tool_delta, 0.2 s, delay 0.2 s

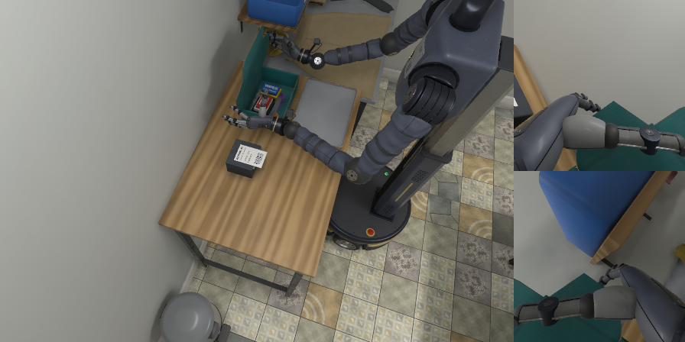R 43 1043 1156, -95 -11 -29, -28 -8 96, 96, tips 102 -19 77, 21 83 125, 4 139 114, -16 134 108, -35 118 92. L -67 1042 843, -56 -11 82, 82 8 57, 96, tips 101 19 77, 22 -99 126, 4 -140 114, -15 -133 108, -35 -118 91. Base. Camera 1217, -1 89 46, 100 1 0

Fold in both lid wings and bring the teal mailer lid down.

R501491494500500500499t500500500i500496500m500500500r500500500l500500500 L501509494t500500501i500496499m500501500r500500501l500500500
